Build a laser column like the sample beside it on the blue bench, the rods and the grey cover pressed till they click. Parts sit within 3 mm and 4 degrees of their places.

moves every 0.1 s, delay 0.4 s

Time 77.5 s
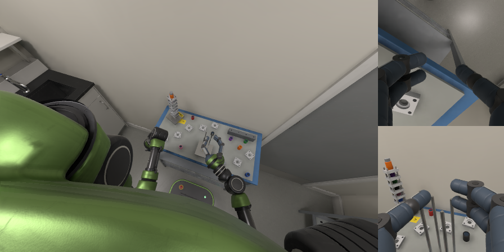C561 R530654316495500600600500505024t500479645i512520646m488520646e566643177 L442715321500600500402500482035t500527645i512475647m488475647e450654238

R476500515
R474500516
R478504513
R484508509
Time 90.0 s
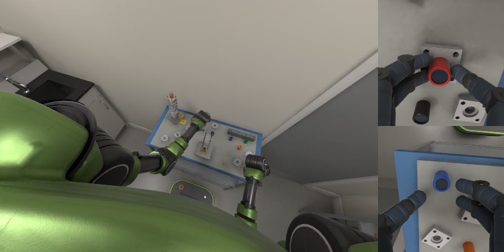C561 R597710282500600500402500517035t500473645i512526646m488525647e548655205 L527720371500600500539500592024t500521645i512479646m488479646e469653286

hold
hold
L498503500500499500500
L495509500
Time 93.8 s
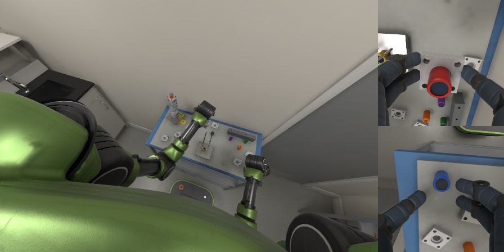C561 R597710282500600500402500517035t500473645i512526646m488525647e548655205 L528682360500600501536499593045t500532645i512469647m488469646e468654281

L495462447499499501500
L493474446500499501500
L491484449
L491492457
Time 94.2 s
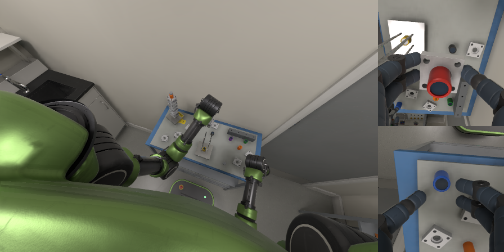C561 R597710282500600500402500517035t500473645i512526646m488525647e548655205 L529661349501600501535499594045t500532645i512469647m488469646e472653282

L492497466499499500500
L495499478
hold
hold
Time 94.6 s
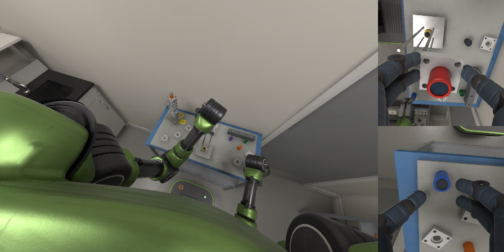C561 R597710282500600500402500517035t500473645i512526646m488525647e548655205 L528651333500600501534499594045t500532645i512469647m488469646e471654277

hold
hold
L498505500
L497510500
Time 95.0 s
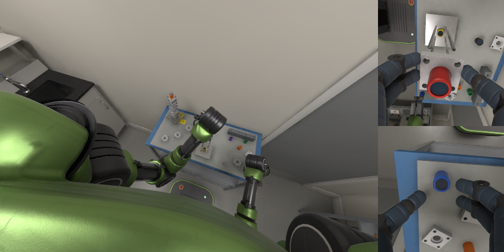C561 R597710282500600500402500517035t500473645i512526646m488525647e548655205 L526651324500600500533500594045t500532645i512469647m488469646e469655274

L496514501500499500500
L496514500
L497512500
L498511500500499500500
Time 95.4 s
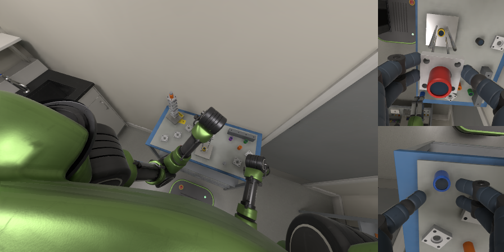C561 R597710282500600500402500517035t500473645i512526646m488525647e548655205 L526651324500600500533500594045t500532645i512469647m488469646e469655273

L499510500
L499508499
L499505499
hold
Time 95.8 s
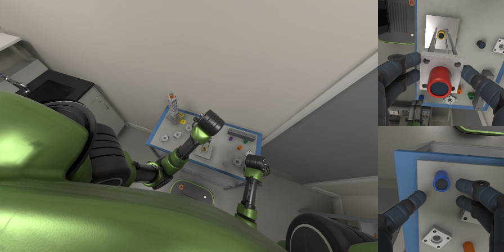C561 R597710282500600500402500517035t500473645i512526646m488525647e548655205 L525656324500600500532500595045t500532645i512469647m488469646e465656271

hold
hold
L500506499
L500513499
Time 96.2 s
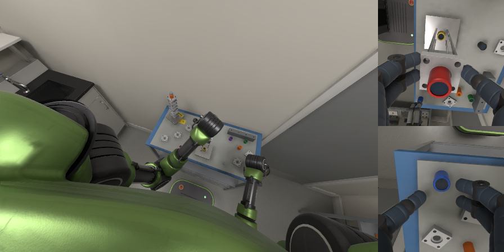C561 R597710282500600500402500517035t500473645i512526646m488525647e548655205 L525659325500600500532500595045t500532645i512469647m488469646e464656270

L499520499
L499524499
L499525499500500498500
L499525499500500497500
L498520499498500492500
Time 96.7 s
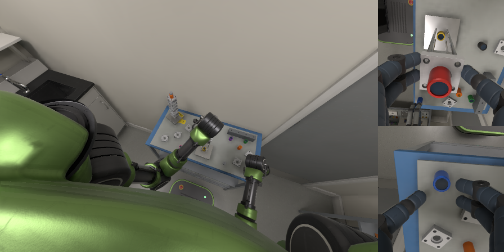C561 R597710282500600500402500517035t500473645i512526646m488525647e548655205 L525660325500600500532500595045t500532645i512469647m488469646e463657270

L497515500496500487500
L496509500494500481500
L495505500492500476500
L495502500491500474500
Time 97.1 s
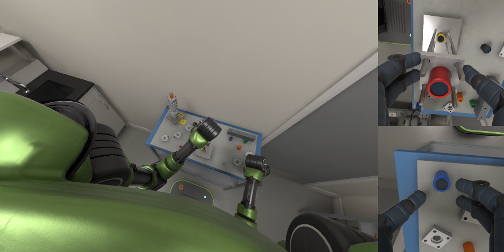C561 R597710282500600500402500517035t500473645i512526646m488525647e548655205 L525668325500600500532500595045t500532645i512469647m488469646e458657267

L495501500491500474500
L497501499494499481500
L498500499497499490500
L500499499501500502500
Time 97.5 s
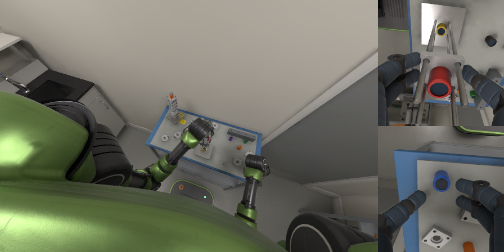C561 R597710282500600500402500517035t500473645i512526646m488525647e548655205 L525673325518598494532500595045t500532645i512469647m488469647e451657261

L501499498504500511500t500492499i500509498m500501500
L502500498505500512500
L501502498
L500507499501500504500
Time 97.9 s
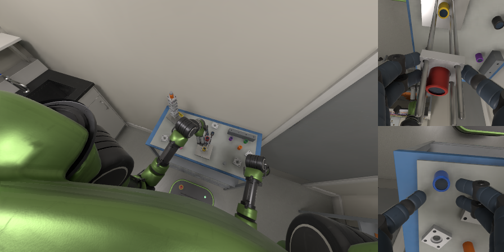C561 R597710282500600500402500517035t500473645i512526646m488525647e549655205 L524673325540590487531500595043t500532645i512469647m488473646e446657255

L499513499
L499520499
L499527499
L499534499
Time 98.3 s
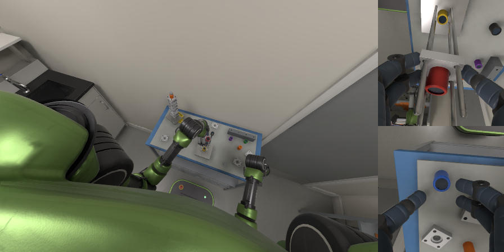C561 R597710282500600500402500517035t500473645i512526646m488525647e548655205 L525673325531595490531500595043t500531645i512469647m488473646e447657257

L499541499
L499544499
L499546498
L499546498
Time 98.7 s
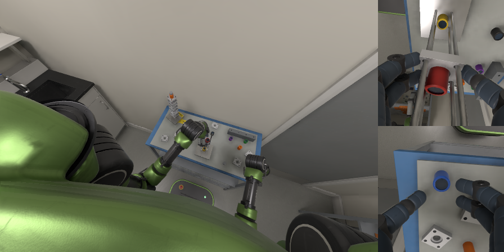C561 R597710282500600500402500517035t500473645i512526646m488525647e548655205 L525679325530595490531500595043t500531645i512469647m488473646e446657256

L499546498
L499541499
L499535499
L499526499
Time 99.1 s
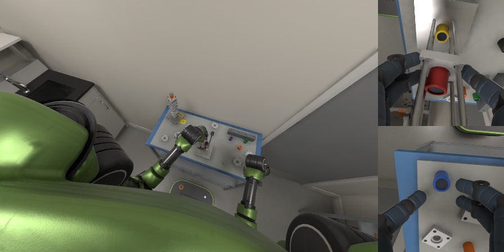C561 R597710282500600500402500517035t500473645i512526646m488525647e549655205 L525693325530595490531501595043t500531645i512469647m488473646e443657254

L499519498
L499511498
hold
hold
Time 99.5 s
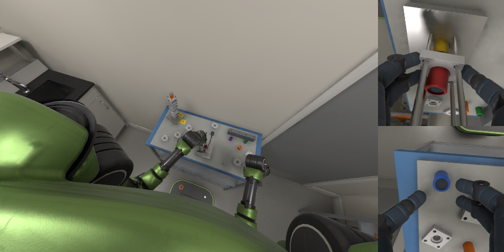C561 R597710282500600500402500517035t500473645i512526646m488525647e549655205 L525707325530595490531500595043t500531645i512469647m488473646e442656252

hold
hold
hold
Lt500494499i500508498m500500501
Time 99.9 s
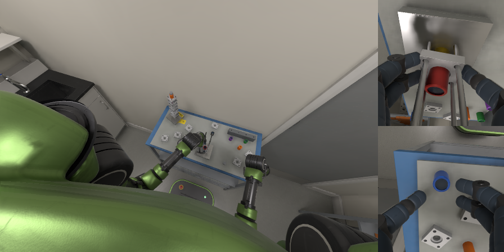C561 R597710283500600500402500517035t500473645i512526646m488525647e549655206 L525711325530595490531500595043t500531645i512469647m488473645e442656252

Lt500498499i500503499
Lt500501500i500499500m500499500
L499504499t500502500i500498500m500498500
Lt500503500i500496500m500496500
Lt500503500i500495500m500494501
Lt500504500m500490502
Li500497500m500488503
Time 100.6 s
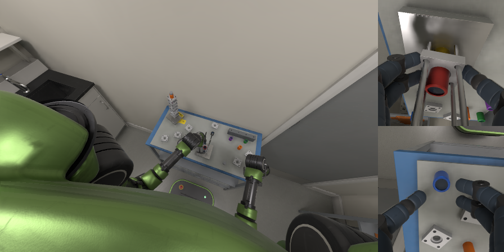C561 R597710283500600500402500517035t500473645i512526646m488525647e549655206 L525711325530595490531500595044t500533645i512469647m488473645e442656252

L500500500501500500500m500491502
Lm500497501
R499501499 L499498499m500501500
R499508498 L491494502m500502500
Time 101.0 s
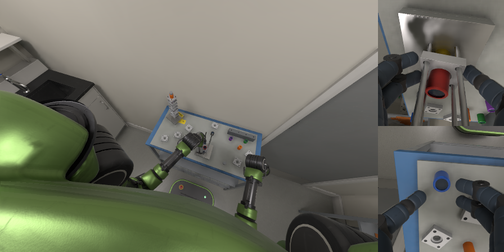C561 R597710283500600500402500517035t500473645i512526646m488525647e548655205 L524712325530595489531501595052t500536645i512464647m488469645e442656252

R499516498501499499500 L481490506
R500521498 L470486512500496500500
R500522498 L464484517500492500500
R499520498 L460483522500488500500
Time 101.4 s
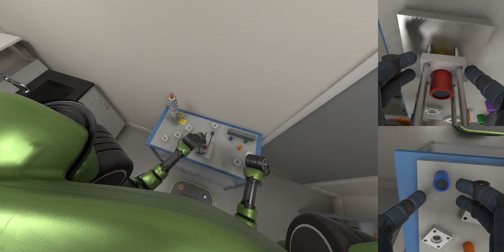C561 R597710282500600500402500517035t500473645i512526646m488525647e549655205 L525712325529595490531500595058t500538645i512463647m488462646e442656252

R499517498 L459483527500486500500
R499512498 L462484528500486500500
L465485527500487501500
L472488523501490501500
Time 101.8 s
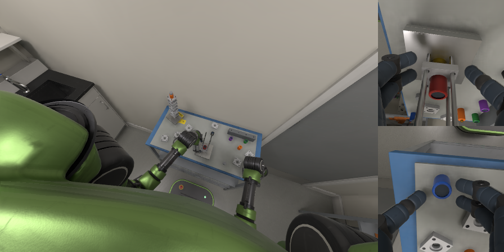C561 R597716282500600500401500517035t500473645i512526646m488525647e548655205 L517708328530595491528500596057t500538645i512463647m488463646e441656249

L477490518501492501500
L485494511
L492497505500497500500
hold
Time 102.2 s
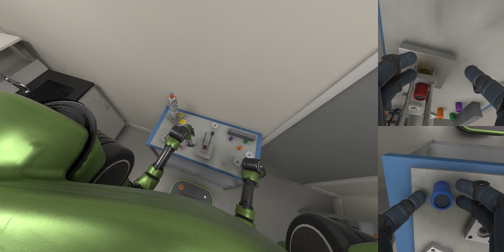C561 R597721282500600500401500517035t500473645i512526646m488525647e548655205 L505703337531595495513500599057t500538645i512463647m488463646e443656246

hold
hold
Rt500507500i500493500m500495500
Rt500510500i500490500
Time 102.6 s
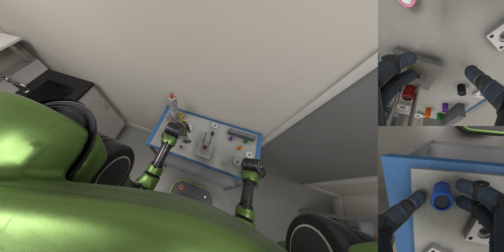C561 R597721282500600500401500517035t500473645i512526646m488525647e548655205 L499701342531595498506500600057t500538645i512463647m488463646e445656247

Rt500505500i500496500m500495500
Rt500505500i500495500m500495500
Rm500495500
Rt500503499m500498499
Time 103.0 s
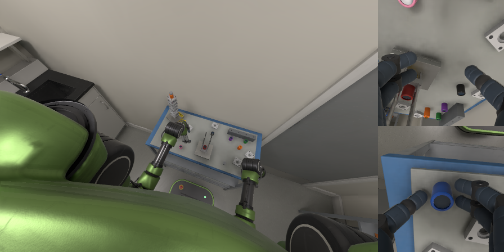C561 R597721282500600500401500517033t500474645i512525646m488525647e548655205 L498701342531595498506500600057t500538645i512463647m488463646e445656247

Rt500506497i500496498m500496498
Rt500509497i500494498m500495498
R499496501t500508497
R498490504t500507498i500494498m500494498
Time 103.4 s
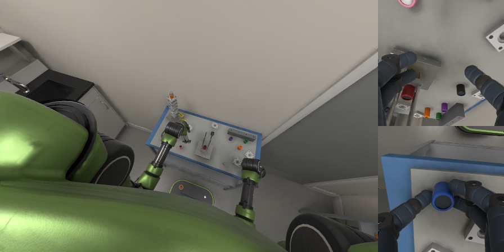C561 R597721282500600500401500517019t500482646i512518647m488519647e548655205 L498701342531595498506500600057t500538645i512463647m488463646e445656247

R494485512
R489484524
R483486537500497500500
R478488550500491500500
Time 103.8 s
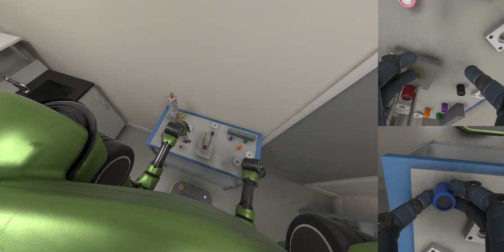C561 R597721282500600500401500517017t500484645i512517646m488519646e548655205 L498701342531595498506500600057t500538645i512463647m488463646e445656247

R473489558500484500500
R470490563500477500500
R469491565500473501500
R468492565500471501500
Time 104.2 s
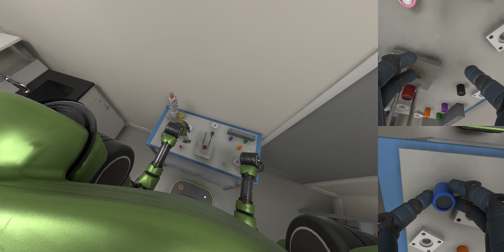C561 R593716290501600500401501515017t500484645i512517646m488518646e551656209 L498701342531595498506500600057t500538645i512463647m488463646e445656247

R468492565500470501500 L499499499
R467492565501469500500
R467493565501469500500
R467494565501469501500
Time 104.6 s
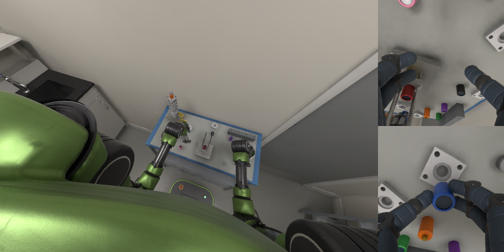C561 R584713310501600500400501490017t500484645i512517646m488518646e556657221 L498701342531595498506500600057t500538645i512463647m488463646e445656246

R468494565501470501500
R468495566501470501500
R469496565501471500500
R470498565501472500500
